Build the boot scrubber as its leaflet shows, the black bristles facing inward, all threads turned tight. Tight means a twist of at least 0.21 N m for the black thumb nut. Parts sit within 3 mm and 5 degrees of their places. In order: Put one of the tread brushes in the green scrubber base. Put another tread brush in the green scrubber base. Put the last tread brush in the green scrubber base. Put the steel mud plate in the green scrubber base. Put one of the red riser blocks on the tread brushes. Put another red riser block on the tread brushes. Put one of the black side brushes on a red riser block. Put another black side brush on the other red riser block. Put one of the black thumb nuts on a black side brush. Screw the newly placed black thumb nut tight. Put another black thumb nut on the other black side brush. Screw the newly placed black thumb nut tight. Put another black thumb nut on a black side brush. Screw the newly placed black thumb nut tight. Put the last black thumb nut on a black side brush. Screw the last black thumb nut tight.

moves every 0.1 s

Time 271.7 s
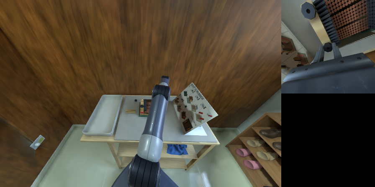C538 R558665430500600500404500529029e531583353

R500500499500555501500
R500500499500555501500
R500500499501556501500
R500500499501555501500
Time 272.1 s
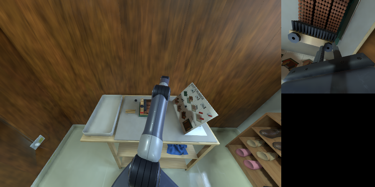C538 R558665430500600499457501590029e531583353

R500500499501556501500
R500500499501555501500
R500500499501556501500
R500500499501555501500
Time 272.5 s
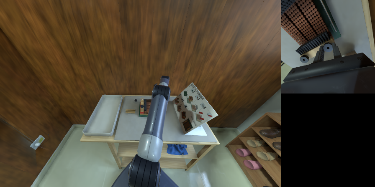C538 R558665430500600499537501593029e531584353

R500500499501556501500
R500500499501556501500
R500500499501555501500
R500500499501554500500
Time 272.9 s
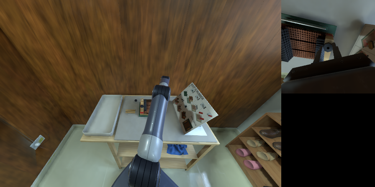C538 R558665430500600500594501535029e532583353

R500500499500543500500
R500500499500525500513
R500499499500492500500
R500499499501461500500
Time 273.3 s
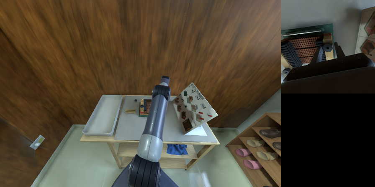C538 R558666430500600500598501522042e531583353

R499499499501446500500
R499499499500445499500
R499499499500444499500
R500499499500444499500
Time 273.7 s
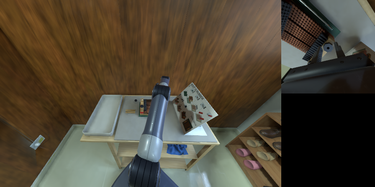C538 R558666430500600500558500581042e531583352

R500499499500444500500
R499499499500445500500
R500499499500445500500
R500499499500445499500
